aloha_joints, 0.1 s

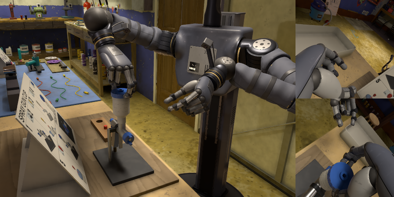R joints 112 23 -102 74 130 -64 -38, 576 -21 1053, 1 -4 -100, 13 99 -4, 52, tips 16 12 124, 24 79 125, 7 79 125, -10 42 56, -22 42 51. L joints 60 53 -57 136 18 -79 141, 550 141 1043, 64 -64 -43, -71 -71 0, 23, tips 16 -20 125, 15 -74 126, 6 -43 74, -10 -40 66, -22 -39 59. Torso joints 615. Base. Camera 1115 513 1311, -73 -59 -35, -63 78 1
[1.050, 0.929, -0.999, 2.367, 0.321, -1.384, 2.454, 0.24, 0.016, -0.020, 0.125, 0.015, -0.074, 0.126, 0.006, -0.043, 0.074, -0.010, -0.040, 0.066, -0.022, -0.039, 0.059, 1.959, 0.410, -1.779, 1.293, 2.265, -1.120, -0.658, 0.54, 0.016, 0.012, 0.124, 0.024, 0.079, 0.125, 0.007, 0.079, 0.125, -0.010, 0.042, 0.056, -0.022, 0.042, 0.051, 0.615, 0.000, 0.000, 0.000]

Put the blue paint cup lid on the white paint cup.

[1.048, 0.929, -1.000, 2.365, 0.319, -1.381, 2.454, 0.24, 0.016, -0.020, 0.125, 0.015, -0.074, 0.126, 0.006, -0.043, 0.074, -0.010, -0.040, 0.065, -0.021, -0.039, 0.059, 2.112, 0.428, -1.967, 1.481, 2.112, -0.879, -0.097, 0.39, 0.016, 0.031, 0.122, 0.023, 0.071, 0.124, 0.006, 0.070, 0.123, -0.011, 0.042, 0.056, -0.021, 0.042, 0.052, 0.616, 0.000, 0.000, 0.000]
